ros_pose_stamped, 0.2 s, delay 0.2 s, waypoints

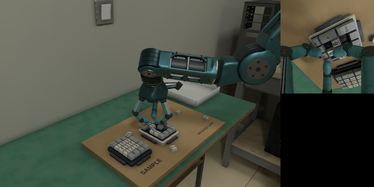R 527 5 918, 0 0 -100, -12 99 0, 26, tips 0 -22 136, 19 11 137, -18 11 136. Base. Camera 361 683 1350, 27 -86 -43, -95 -30 0
pose: {position: {x: 0.5274, y: 0.0052, z: 0.9177}, orientation: {x: 0.061, y: -0.998, z: 0.002, w: 0.001}}
gripper: {position: 0.0265}
thumb: {thumb_x: 0.0000, thumb_y: -0.0219, thumb_z: 0.1362}
index: {index_x: 0.0186, index_y: 0.0107, index_z: 0.1366}
middle: {middle_x: -0.0184, middle_y: 0.0106, middle_z: 0.1365}
base: {forward: 0.0000, left: 0.0000, turn_left: 0.000}

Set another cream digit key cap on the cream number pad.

pose: {position: {x: 0.5387, y: -0.0646, z: 0.9177}, orientation: {x: 0.232, y: -0.973, z: 0.001, w: 0.001}}
gripper: {position: 0.0263}
thumb: {thumb_x: 0.0000, thumb_y: -0.0217, thumb_z: 0.1369}
index: {index_x: 0.0185, index_y: 0.0106, index_z: 0.1366}
middle: {middle_x: -0.0185, middle_y: 0.0108, middle_z: 0.1364}
base: {forward: 0.0004, left: 0.0000, turn_left: 0.000}
